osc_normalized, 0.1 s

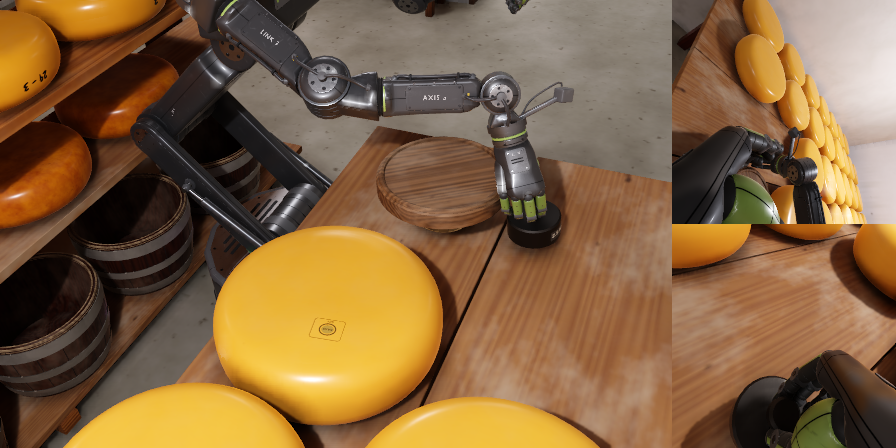R 690 -222 84, 10 34 -94, 48 -84 -25, 19, tips 14 28 124, 21 63 126, 4 62 127, -13 54 121, -27 56 109. L 521 52 379, -9 -99 9, -90 12 41, 96, tips 15 12 123, 21 -106 124, 4 -106 125, -13 -107 122, -28 -104 102. Camera 856 -1217 883, -39 66 -64, 89 44 -8

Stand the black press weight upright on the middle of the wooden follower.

[0.027, -0.009, 0.002, 0.000, 0.000, 0.000, 0.91, 0.000, 0.000, 0.000, 0.000, 0.000, 0.000, 0.000, 0.000, 0.000, 0.000, 0.000, 0.000, 0.000, 0.000, 0.000, 0.000, 0.000, 0.000, 0.000, 0.000, 0.000, -1.00, 0.000, 0.000, 0.000, 0.000, 0.000, 0.000, 0.000, 0.000, 0.000, 0.000, 0.000, 0.000, 0.000, 0.000, 0.000]
